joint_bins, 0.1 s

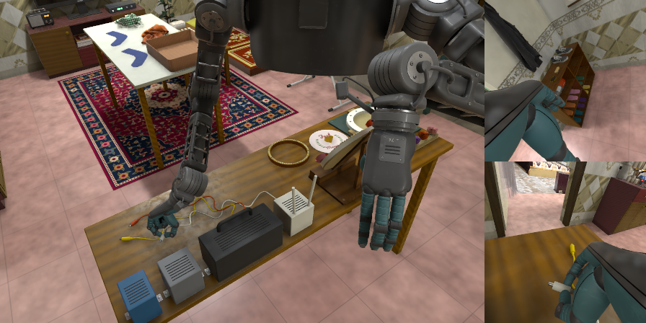R joints -24 20 -8 102 -24 -71 122, 344 -388 42, 32 5 -95, -2 -100 -6, 1, tips 18 35 106, 19 56 107, 7 45 63, -10 43 56. L joints 58 43 -52 124 43 -98 60, 507 144 464, 0 0 -100, -100 0 0, 96, tips 15 12 123, 21 -106 124, 4 -106 125, -13 -107 122. Torso joints 508. Base. Camera 917 71 891, -73 -24 -64, -26 96 -6

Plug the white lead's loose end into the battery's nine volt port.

121 133 125 134 133 135 122 0 128 128 128 128 128 128 128 128 128 128 128 128 128 128 128 128 128 128 128 255 128 128 128 128 128 128 128 128 128 128 128 128 128 128 128 128
